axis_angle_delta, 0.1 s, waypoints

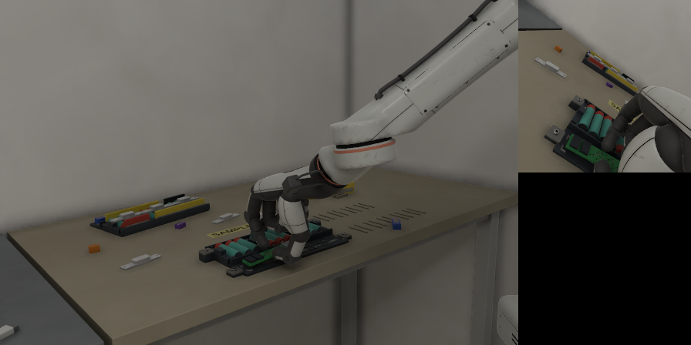R 183 578 818, 18 16 -97, 73 64 24, 6, tips 24 46 154, 26 84 157, 9 63 91, -14 60 81, -31 59 74. Base. Camera -679 531 1149, 98 7 -21, 7 -100 -3

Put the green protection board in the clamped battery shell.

position: 0.0 0.0 -0.4; rotation: 0.46 0.47 -0.75 2.7; gripper: 0.0; thumb: 0.0 0.4 -0.1; index: 0.0 -0.4 -0.2; middle: 0.0 0.0 0.0; ring: 0.0 0.0 0.0; little: 0.1 0.0 0.1
base: 0.0 0.0 0.0
